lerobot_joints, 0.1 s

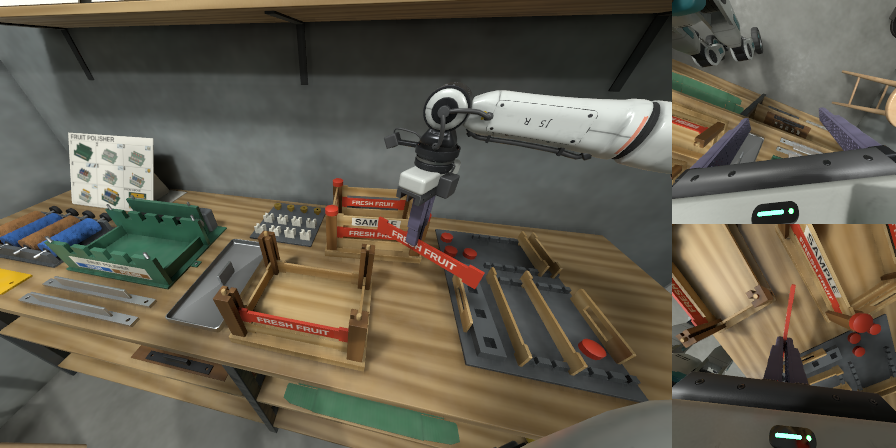R joints 118 59 -109 101 -75 93 19, 448 -319 205, 0 -1 -100, 37 -93 1, 5. L joints 148 68 -125 104 114 -105 33, 381 381 297, 0 0 -100, 0 100 0, 128. Torso joints 342. Base. Camera 152 -29 526, 75 -27 -60, -34 -94 0
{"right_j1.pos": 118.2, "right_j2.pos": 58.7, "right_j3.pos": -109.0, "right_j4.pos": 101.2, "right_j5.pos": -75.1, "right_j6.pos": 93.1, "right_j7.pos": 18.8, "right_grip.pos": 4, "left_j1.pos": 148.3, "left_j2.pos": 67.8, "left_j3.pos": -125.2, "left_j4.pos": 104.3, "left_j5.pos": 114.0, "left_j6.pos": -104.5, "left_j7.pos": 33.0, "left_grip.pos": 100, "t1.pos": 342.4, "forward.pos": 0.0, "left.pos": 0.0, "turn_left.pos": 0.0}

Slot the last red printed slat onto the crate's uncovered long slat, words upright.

{"right_j1.pos": 116.2, "right_j2.pos": 49.8, "right_j3.pos": -106.4, "right_j4.pos": 95.6, "right_j5.pos": -73.4, "right_j6.pos": 92.6, "right_j7.pos": 14.1, "right_grip.pos": 0, "left_j1.pos": 148.3, "left_j2.pos": 67.9, "left_j3.pos": -125.2, "left_j4.pos": 104.3, "left_j5.pos": 114.0, "left_j6.pos": -104.5, "left_j7.pos": 32.9, "left_grip.pos": 100, "t1.pos": 342.4, "forward.pos": 0.0, "left.pos": -0.1, "turn_left.pos": 0.0}
